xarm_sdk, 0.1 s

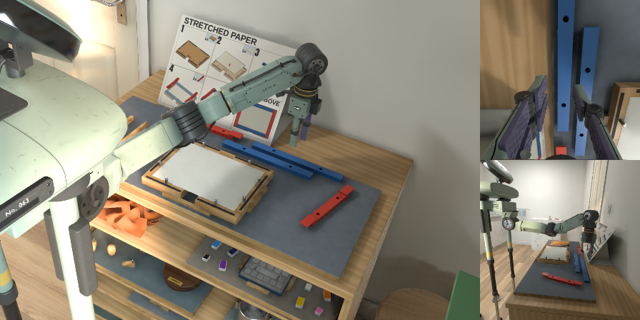R 856 -211 103, 0 0 -100, -100 -7 0, 34. Base. Camera -293 -658 981, 69 37 -63, 53 -84 8
arm.set_servo_cartesian([856.1, -211.3, 102.7, 180.0, 0.0, -85.8])
arm.set_gripper_position(238)
base.move(0.0, 0.0, 0.0)

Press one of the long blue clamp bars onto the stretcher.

arm.set_servo_cartesian([856.4, -211.5, 102.2, 179.9, 0.0, -85.8])
